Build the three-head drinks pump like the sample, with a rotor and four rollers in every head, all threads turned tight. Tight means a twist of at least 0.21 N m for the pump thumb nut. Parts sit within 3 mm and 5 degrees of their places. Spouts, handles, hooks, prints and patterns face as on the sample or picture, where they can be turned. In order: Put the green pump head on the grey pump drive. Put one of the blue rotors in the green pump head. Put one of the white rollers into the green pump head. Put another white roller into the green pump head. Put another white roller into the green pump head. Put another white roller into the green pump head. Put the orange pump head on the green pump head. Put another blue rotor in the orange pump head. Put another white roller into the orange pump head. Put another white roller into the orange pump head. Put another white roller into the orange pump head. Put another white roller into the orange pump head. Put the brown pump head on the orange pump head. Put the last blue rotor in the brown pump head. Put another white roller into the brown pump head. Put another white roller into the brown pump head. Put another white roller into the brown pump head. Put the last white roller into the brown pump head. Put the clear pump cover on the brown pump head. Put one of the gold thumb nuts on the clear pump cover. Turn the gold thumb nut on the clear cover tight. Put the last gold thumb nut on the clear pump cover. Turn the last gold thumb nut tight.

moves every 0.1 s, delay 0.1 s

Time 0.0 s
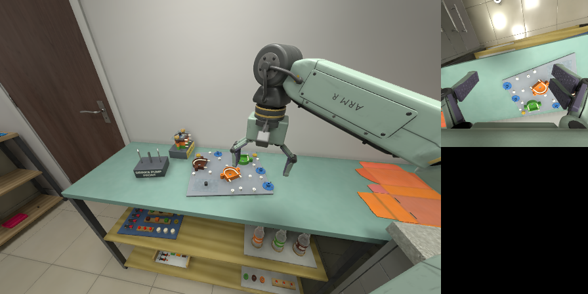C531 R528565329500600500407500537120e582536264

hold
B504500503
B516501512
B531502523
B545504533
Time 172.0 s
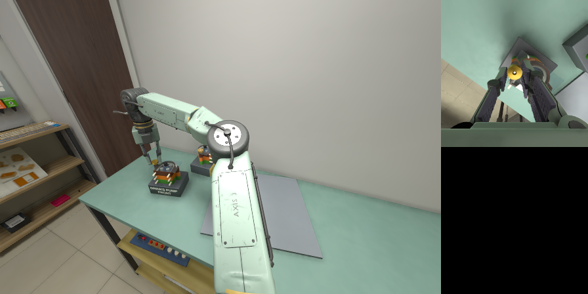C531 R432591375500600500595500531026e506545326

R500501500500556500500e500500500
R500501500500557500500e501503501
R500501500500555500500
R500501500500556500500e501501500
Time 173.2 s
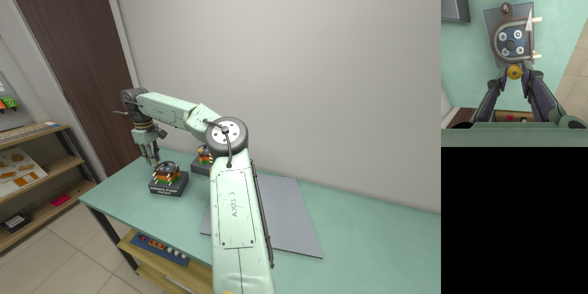C531 R432591375500600500471500404026e505542324

R500501500500499500510
R500501500500499500508
hold
hold
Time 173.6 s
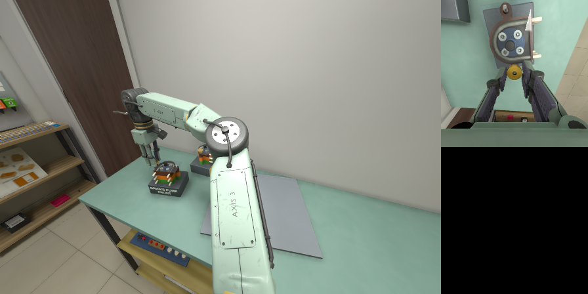C531 R432591375500600500471500404031e505543324

R500499500500496500500
R500499500500477500500
R500500500500456500500
R500500500500446500500
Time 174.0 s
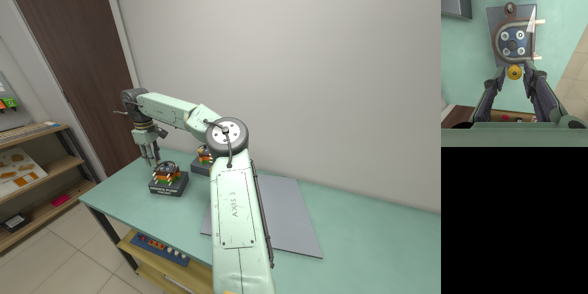C531 R432591375500600500485500401034e505543325

R500500500500444500500
R500500500500444500500
R500500500500443500500
R500501500500445500500
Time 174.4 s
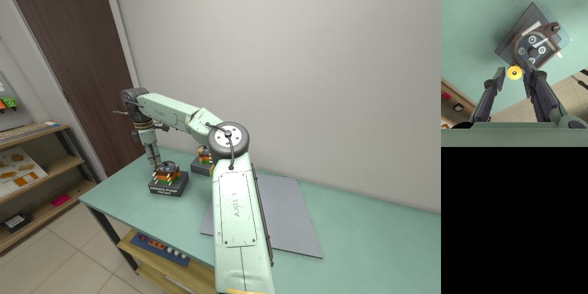C531 R432591375500600500563500422034e506547326

R500500500500443500500
R500500500500444500500
R500500500500443500500
R500500500500444500500
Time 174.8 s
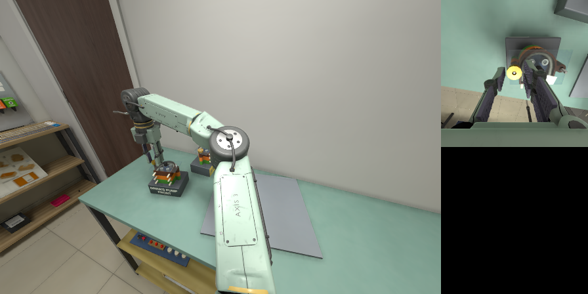C531 R432591375500600500600500493034e506550328

R500501500500443500500
R500500500500444500500
R500500500500444500500
R500500500500443500500
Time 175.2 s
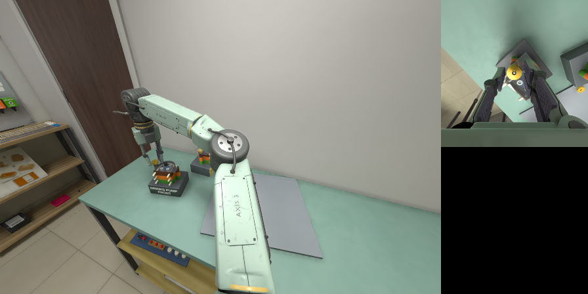C531 R432591375500600500572500569034e506553329

R500500500500443500500
R500500500500444500500
R500500500500444500500
R500501500500444500500
